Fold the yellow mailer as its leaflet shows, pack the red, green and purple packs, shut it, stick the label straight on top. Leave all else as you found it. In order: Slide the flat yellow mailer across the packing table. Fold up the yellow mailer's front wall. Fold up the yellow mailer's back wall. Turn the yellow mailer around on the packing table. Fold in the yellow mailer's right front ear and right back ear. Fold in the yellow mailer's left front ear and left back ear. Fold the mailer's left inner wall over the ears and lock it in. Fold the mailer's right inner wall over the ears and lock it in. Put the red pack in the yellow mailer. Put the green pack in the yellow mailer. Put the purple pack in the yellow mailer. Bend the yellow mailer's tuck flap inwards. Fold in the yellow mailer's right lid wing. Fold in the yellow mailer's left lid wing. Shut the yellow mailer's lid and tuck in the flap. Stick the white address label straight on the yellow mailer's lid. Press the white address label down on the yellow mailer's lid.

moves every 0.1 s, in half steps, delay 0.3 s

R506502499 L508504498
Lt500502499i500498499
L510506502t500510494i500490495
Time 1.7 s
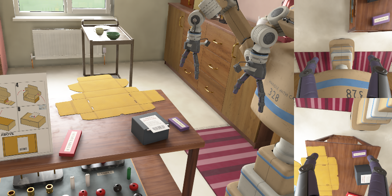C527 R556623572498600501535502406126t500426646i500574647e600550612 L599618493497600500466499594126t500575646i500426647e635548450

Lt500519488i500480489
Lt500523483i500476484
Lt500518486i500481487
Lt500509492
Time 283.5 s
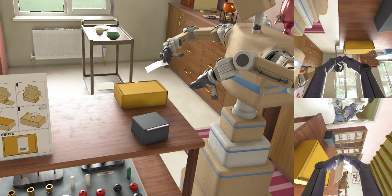C527 R530630615483505402486401498000t500496645i500506645e584618727 L558629540470564571408500461000t500506645i500492646e636588462

B507439515
B507442515
B506448514
B505454512
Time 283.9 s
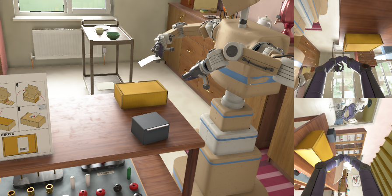C527 R521630636488505401487401497000t500496645i500506645e569618751 L553629562467564569410500457000t500506645i500492646e635588489

B504460510
B504466509
B503473507
B502479505
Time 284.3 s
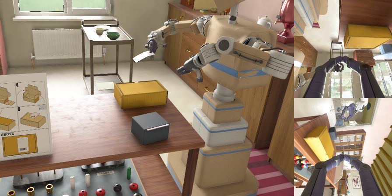C527 R513630651492505400487401497000t500496645i500506645e556618768 L548629579464564568412500453000t500506645i500492646e632588510

B501486503
B501492502
B501495505
B500492513
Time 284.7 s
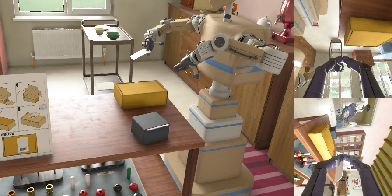C527 R509630659494505400487401496000t500496645i500506645e549618778 L545629587463564567412500452000t500506645i500492646e631588521

B500484525
B501475537
B502467548
B502460557
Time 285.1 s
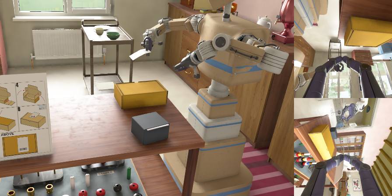C527 R508630658496505400487401496000t500496645i500506645e546618779 L546629587461564566414500449000t500506645i500492646e632588524

B502455565
B503451572
B504447577
B504444581
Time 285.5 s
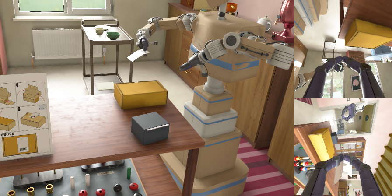C527 R505630655510505401488401494000t500496645i500506645e527618780 L553629590452564560422500438000t500506645i500492646e645588538

Ri500474485 B504443583
B504444581
B504445580
B503449575
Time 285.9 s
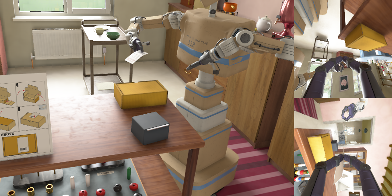C527 R501630649532505405489401491000t500496645i500506645e495618776 L562629596440564548438500422000t500506645i500492646e663588565

B503452571
B503458561
B502464552
Lt500498499 B501471542
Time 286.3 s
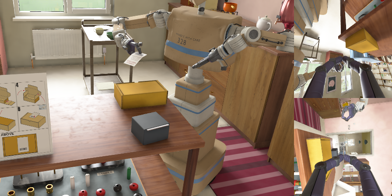C527 R499630642550505414491401489000t500496645i500507645e464618764 L569629603432564535455500411000t500506645i500492646e676588596

B500478531
B500487519
B501494508
B502494507
